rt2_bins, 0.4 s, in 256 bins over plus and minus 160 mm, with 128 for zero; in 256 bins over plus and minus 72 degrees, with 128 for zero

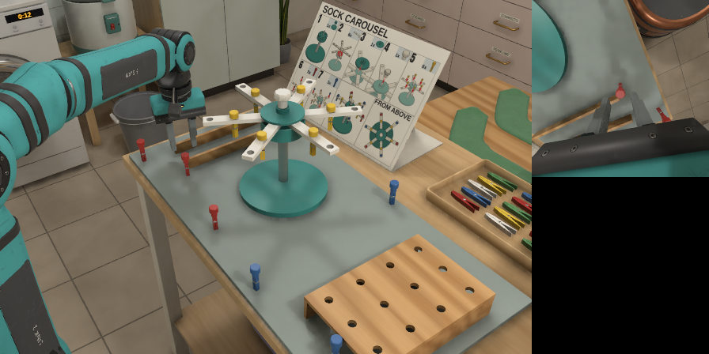R 386 446 106, 0 0 -100, -100 -5 0, 35. Camera 297 -625 807, 20 77 -61, 96 -27 -3

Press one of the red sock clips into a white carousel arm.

0 128 128 108 128 128 128 173
